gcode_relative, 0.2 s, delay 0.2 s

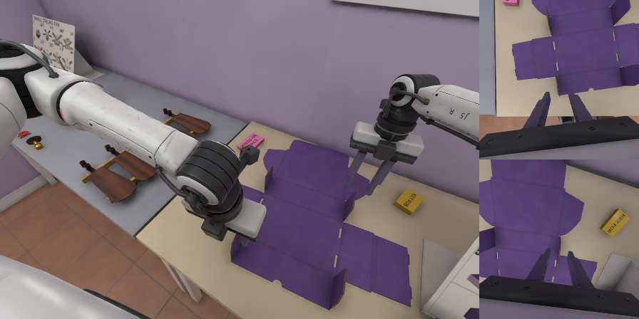R 595 -131 103, -11 1 -99, -7 -100 -1, 43. L 346 121 114, 20 -2 -98, -7 -100 0, 46. Base. Camera 145 30 569, 65 25 -71, 36 -93 0

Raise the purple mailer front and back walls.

T1 G91 G1 X0.0 Y0.0 Z0.0 A0.0 B0.0 C0.0 S45.9
T2 G91 G1 X-0.3 Y0.0 Z0.1 A-0.2 B-0.1 C0.0 S45.5
